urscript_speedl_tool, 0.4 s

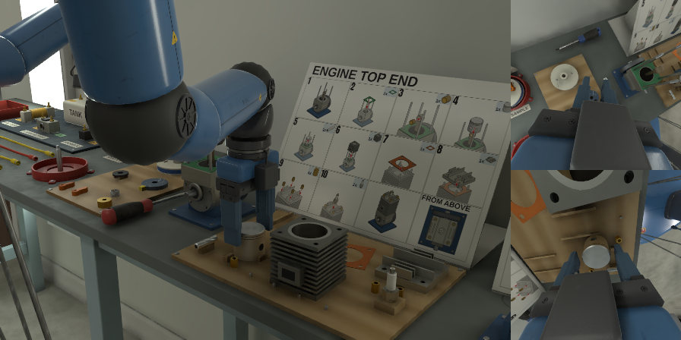R -11 371 825, 0 100 0, -65 0 -76, 66. L -199 225 1155, 65 74 15, 23 0 -97, 24. Base. Camera 415, 0 31 95, 100 0 0

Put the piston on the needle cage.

speedl(in_tool([-0.001, 0.002, 0.024, 0.00, 0.00, 0.00]), a=5) # right
rq_move(76) # right
speedl(in_tool([0.000, 0.000, 0.000, 0.00, 0.00, 0.00]), a=5) # left
rq_move(191) # left
set_base([0.000, 0.000, 0.000])
